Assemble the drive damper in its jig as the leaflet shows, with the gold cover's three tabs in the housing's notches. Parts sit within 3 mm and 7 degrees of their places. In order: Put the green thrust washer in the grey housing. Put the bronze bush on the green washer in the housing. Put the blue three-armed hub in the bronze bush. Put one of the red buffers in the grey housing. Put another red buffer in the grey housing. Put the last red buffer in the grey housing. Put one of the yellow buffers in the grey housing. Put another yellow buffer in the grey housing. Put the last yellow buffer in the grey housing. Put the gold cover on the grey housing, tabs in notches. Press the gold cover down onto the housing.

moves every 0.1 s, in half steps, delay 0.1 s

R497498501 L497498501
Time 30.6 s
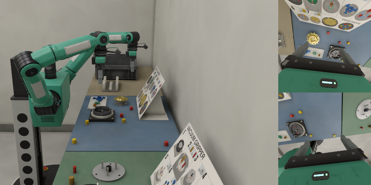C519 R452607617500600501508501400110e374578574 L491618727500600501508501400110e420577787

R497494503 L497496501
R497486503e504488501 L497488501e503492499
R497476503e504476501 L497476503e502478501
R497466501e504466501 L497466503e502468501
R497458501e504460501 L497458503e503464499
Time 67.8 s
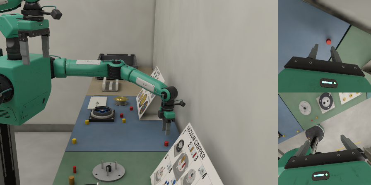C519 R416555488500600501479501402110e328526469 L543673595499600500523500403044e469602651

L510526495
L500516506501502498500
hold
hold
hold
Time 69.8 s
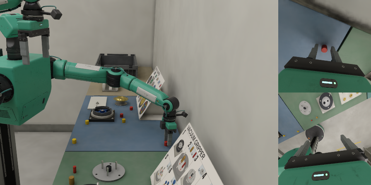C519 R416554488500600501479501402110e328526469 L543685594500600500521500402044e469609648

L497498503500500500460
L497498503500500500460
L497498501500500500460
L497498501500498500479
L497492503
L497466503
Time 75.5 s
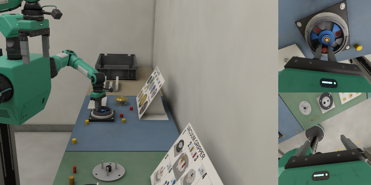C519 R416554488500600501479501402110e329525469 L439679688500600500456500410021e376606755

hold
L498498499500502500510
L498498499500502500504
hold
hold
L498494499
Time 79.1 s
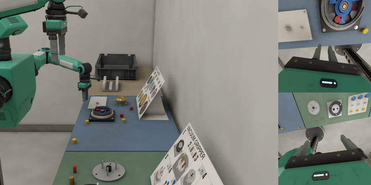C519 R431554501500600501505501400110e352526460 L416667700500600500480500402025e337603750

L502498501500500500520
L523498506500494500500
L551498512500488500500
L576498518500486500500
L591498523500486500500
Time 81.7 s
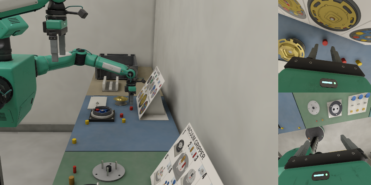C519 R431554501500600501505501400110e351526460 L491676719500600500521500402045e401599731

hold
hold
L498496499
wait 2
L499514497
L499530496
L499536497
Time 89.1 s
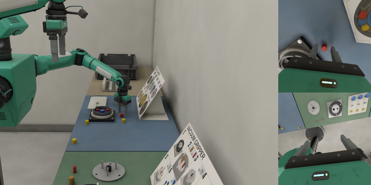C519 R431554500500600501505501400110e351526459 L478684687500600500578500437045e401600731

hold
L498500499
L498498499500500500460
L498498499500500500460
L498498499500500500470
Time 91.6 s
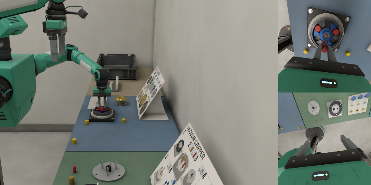C519 R431554500500600501505501400110e352525459 L447671675500600500600500506021e383594741

hold
hold
L497500501
L497504503
L497510501
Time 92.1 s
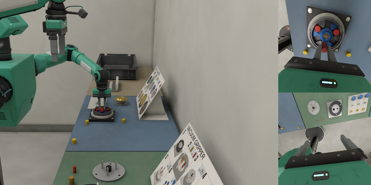C519 R431554500500600501505501400110e352525459 L447671676500600500600500506021e383594741

L500516500
L500524500
L498528499
L496524499
L498514499
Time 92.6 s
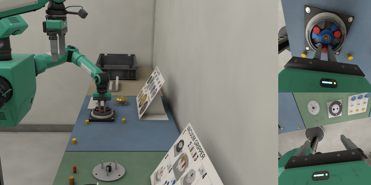C519 R431554500500600501505501400110e352525459 L447676676500600500600500506021e384596741

L498506499
hold
hold
L498498499500500500510
L498498499500500500504
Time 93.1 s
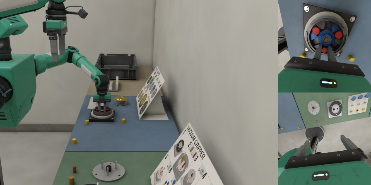C519 R431554500500600501505501400110e351525459 L447679676500600500600500506025e384597741

hold
hold
L498494499
L498476499
L504458499
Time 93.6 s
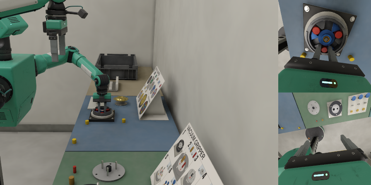C519 R431554501500600501505501400110e352525459 L447677676500600500600500506025e384596741

L534460488e529480485
L566474476500500500520e560480468
L587486469e580486454
L592494468
L591498470
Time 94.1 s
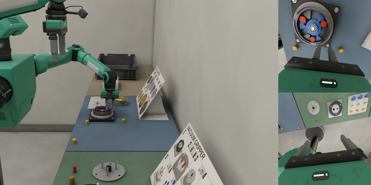C519 R431554500500600501505501400110e352526460 L462671671500600500600500506025e394593735

L586500471
L572510475
L555520481
L531526490
L510524497
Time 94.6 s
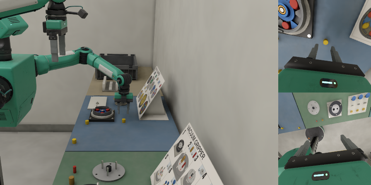C519 R431554500500600501505501400110e351526459 L482674664500600500600500506045e411595723

L497514501
hold
hold
hold
L498516499502500501500
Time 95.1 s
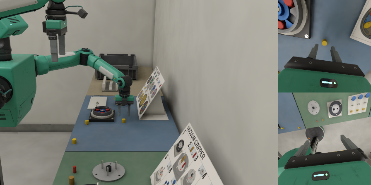C519 R431554500500600501505501400110e351526459 L482677664500600500600500506045e412596722

L496530501
L496534501
L496528501e506508494
L497520501
L497510501
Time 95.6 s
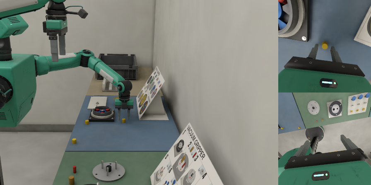C519 R431554500500600501505501400110e351525459 L482684664500600500600500505045e413599721

hold
hold
L498498499500500500460
L498498499500500500460
L498498499500500500460
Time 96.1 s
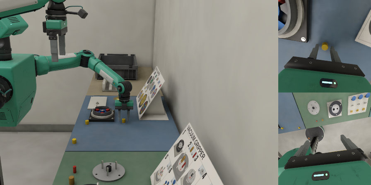C519 R431554500500600501505501400110e351525459 L482685664500600501600500505021e414599720

hold
L497494501
L497468501
L495438502
L481422512
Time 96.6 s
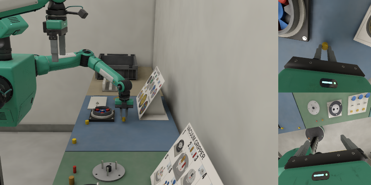C519 R431554500500600501505501400110e351525459 L482679664500600500600500506020e412596722

L461424527
L442446545
L427472557
L419490561e422494553
L417496562
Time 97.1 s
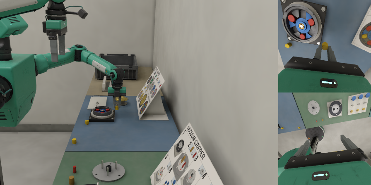C519 R431554500500600501505501400110e351525459 L468667675500600501600500506020e400592732

L417498562
L420500559499498502500
L428504553
L443508542
L467516522
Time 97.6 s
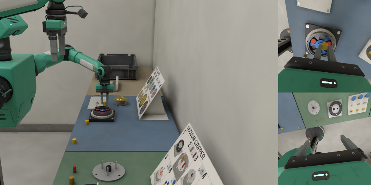C519 R431554501500600501505501400110e352526460 L446668691500600500600500506020e372595745

L489520507
L500514500
hold
hold
hold
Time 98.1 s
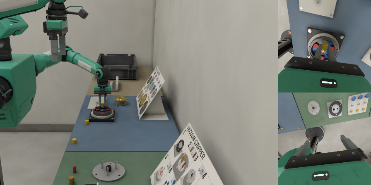C519 R431554501500600501505501400110e352526460 L445671692499600500600501506020e371596746

L497500501
L499504502
L499512502
L498518499
L498522499
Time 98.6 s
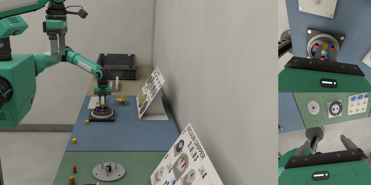C519 R431554501500600501505501400110e352526460 L445673693499600500600501506020e371597746

L498526499
L498522499
L499516497
hold
L498500499
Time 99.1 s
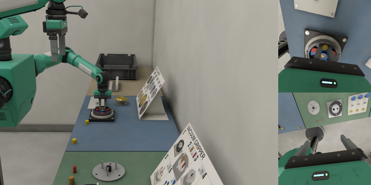C519 R431554501500600501505501400110e352526460 L445679692499600500600501506020e373598745

hold
hold
L498498499501500498510
L498498499501500498504e503492499
L498486499500500500500
L498464499
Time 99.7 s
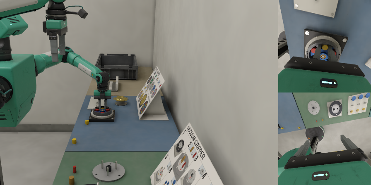C519 R431554501500600501505501400110e352525459 L445678693500600500600500506024e373597745

L491456484500508500500
L477464458500522500500
L467478438500530500520
L464490428500532500500
L461498425500534500500
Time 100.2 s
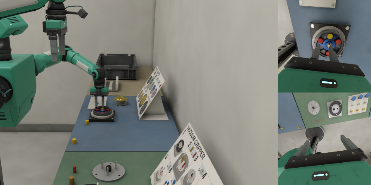C519 R431554501500600501505501400110e352525459 L440670681500600500599500487044e374596745

L460500427500534500500e534492487
L462498427500532500500e539486486
L460498427500532500500
L464506434500532500500
L470518445497534501500
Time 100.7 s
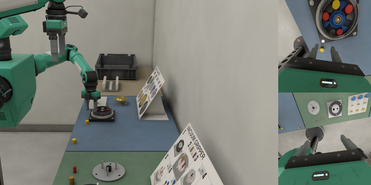C519 R431554500500600501505501400110e352525459 L429671661501600501590500457044e385594740

L480524466497526501500
L491526484500512500500
L497520497
hold
hold
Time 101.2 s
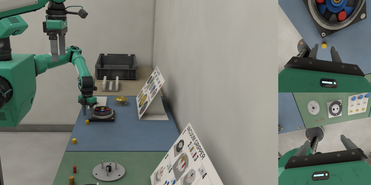C519 R431554500500600501505501400110e352525459 L427677657500600500584500447044e389596738

hold
L496514499498500499500
L496530499
L496534499
L498528499
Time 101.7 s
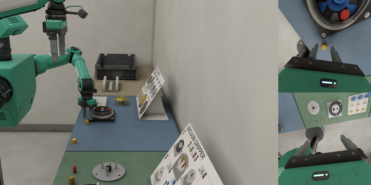C519 R431554500500600501505501400110e352526459 L427682656500600500584499447044e390598738

L498518499
L498510499
hold
L497500501
L497498501500500500460
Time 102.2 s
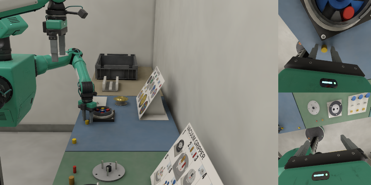C519 R431554500500600501505501400110e352526459 L427685656500600499585499447044e391600738

L498498499500500500460
L498498499500500500460
L498498499500500500479
L497494501e503490497
L497468501
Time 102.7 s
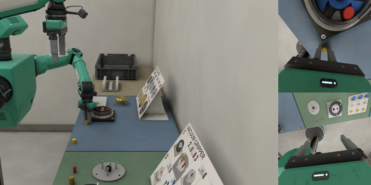C519 R431554500500600501505501400110e352525459 L426684657500600500584500447020e391599738

L501438503500502500500
L510420520500516500500
L521422543500530500500
L535446569500536500500
L544476585500538500500
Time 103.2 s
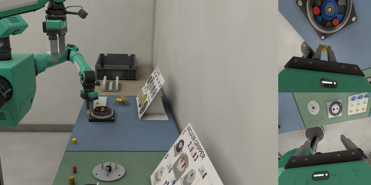C519 R431554500500600501505501400110e351525459 L431667665501600499573499432020e381593742

L542498585500538500500
L534508567500536500500
L518516538502522501500
L504520512
L498514499e504496499
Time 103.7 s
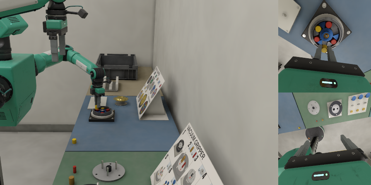C519 R431554501500600501505501400110e352525459 L439669680500600499555500416020e374595745

hold
hold
hold
L499500497
L501504498
L501510498
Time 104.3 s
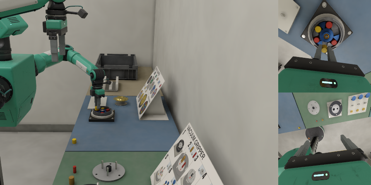C519 R431554501500600501505501400110e352525459 L439671679500600500555500416020e375595744

L498516499
L498524499
L498528499
L498524499
L498520499
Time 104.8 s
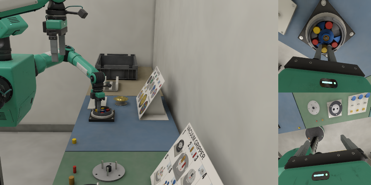C519 R431554501500600501505501400110e352525459 L439676679500600500555500416020e376596744

hold
hold
hold
L499498497499500497510
L499498497499500497504
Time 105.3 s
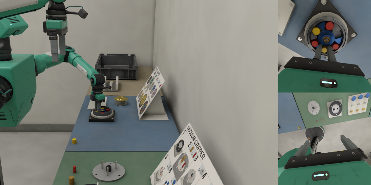C519 R431554501500600501505501400110e352525459 L439679680500600500555500416020e376597744

L498494499500500500500
L498476499
L496458492500502500500
L487460459500508500500
L480472423500514500520e550480479
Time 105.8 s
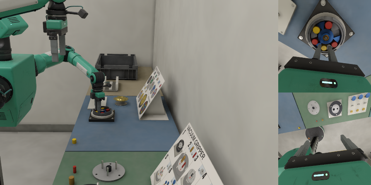C519 R431554501500600501505501400110e352525459 L439673678500600499554499416024e377595744

L476484400500518500500
L474494393500518500500
L474500393500516500500
L474498393500516500500e589488444
L473498395500518500500e590486436
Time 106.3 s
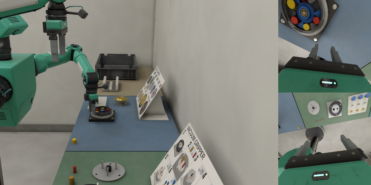C519 R431554500500600501505501400110e352526460 L432670651500600500540500409044e399592732

L471498395500518500500e592492426
L474498393498518499500e589496417
L473500395498518499500
L473498395500518500500
L473496395500516500500
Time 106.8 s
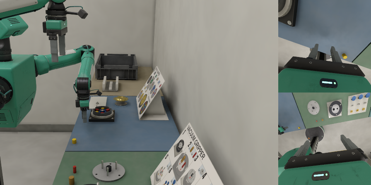C519 R431554500500600501505501400110e352526460 L425670622500600500524500403044e422590709

L472498397498516499500
L474502400498518499500e557502391
L477510414498518499500
L481520434498516499500
L490526467
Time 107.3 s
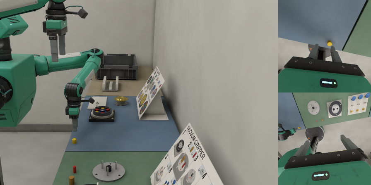C519 R431555500500600501505501400110e351525459 L419672596500600500508500400044e437593682

L496524492500504500500
L499514502
L499504502
L497500501
hold
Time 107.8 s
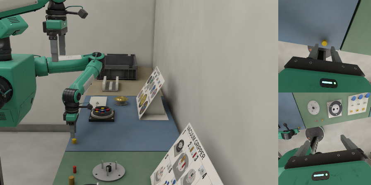C519 R431554500500600501505501400110e351525460 L418676593500600500505500400044e438595680

hold
hold
L499498504
L498500506
hold
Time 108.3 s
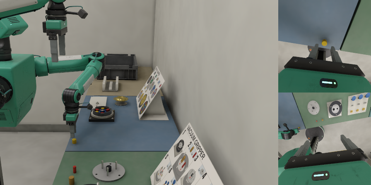C519 R431554500500600501505501400110e351525459 L418676593500600500505500400044e438595680

hold
hold
L497514501
L495530502
L495534502
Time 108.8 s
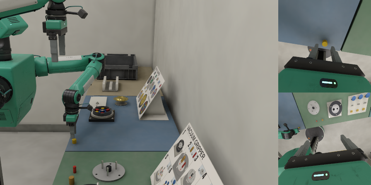C519 R431554500500600501505501400110e351526459 L418680593500600500505500400044e438597680

L497528503
L499520502
L497512501
hold
hold
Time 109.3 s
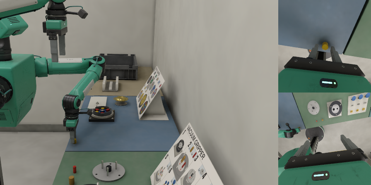C519 R431554500500600501505501400110e351525459 L417685593500600500505500400044e438601680

L499498502500500500460
L499498502500500500460
L499498502498500499469
hold
L497494501
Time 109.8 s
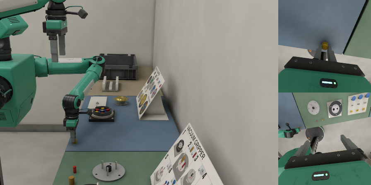C519 R431554500500600501505501400110e351525459 L418685594500600499505499400021e438601680

L497468501
L499440504
L507424524502506501500
L515424548502512501500
L525446572499514502500e460458585
